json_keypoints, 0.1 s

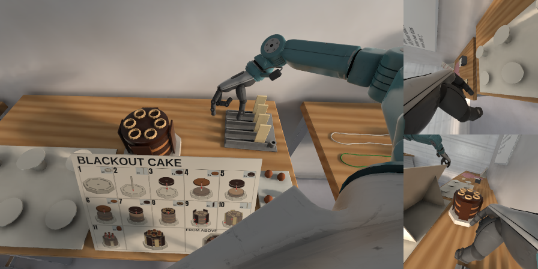R 435 -328 1030, -33 32 -89, 69 72 1, 44, tips 15 7 125, 15 86 125, 7 44 74. L 472 409 1052, -14 48 -87, -97 -26 1, 21, tips 15 -22 124, 16 -72 126, 6 -43 74. Base. Head -31 52. Camera 96 -38 1485, 53 -31 -79, -51 -86 0
{"right": {"points": [473.7, -366.2, 1136.3, 412.7, -350.6, 1029.4, 456.8, -304.9, 1029.7], "thumb": [15.1, 6.6, 124.5], "index": [15.1, 86.5, 125.5], "middle": [6.5, 43.8, 74.1]}, "left": {"points": [488.3, 351.9, 1156.2, 452.4, 404.2, 1052.4, 491.7, 414.8, 1052.1], "thumb": [15.3, -21.9, 124.4], "index": [15.7, -71.7, 125.5], "middle": [6.4, -43.3, 74.2]}, "base": [0.0, 0.0, 0.000], "head": [-0.533, 0.909]}

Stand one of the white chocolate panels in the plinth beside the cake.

{"right": {"points": [453.4, -413.1, 1129.9, 388.5, -401.0, 1024.7, 429.1, -351.6, 1024.7], "thumb": [15.1, 6.0, 124.5], "index": [15.2, 86.3, 125.5], "middle": [6.5, 43.7, 73.7]}, "left": {"points": [488.5, 351.6, 1156.1, 452.3, 403.9, 1052.3, 491.9, 414.6, 1052.0], "thumb": [15.4, -21.7, 124.4], "index": [15.6, -71.5, 125.6], "middle": [6.4, -43.9, 73.8]}, "base": [0.1, 0.0, 0.000]}
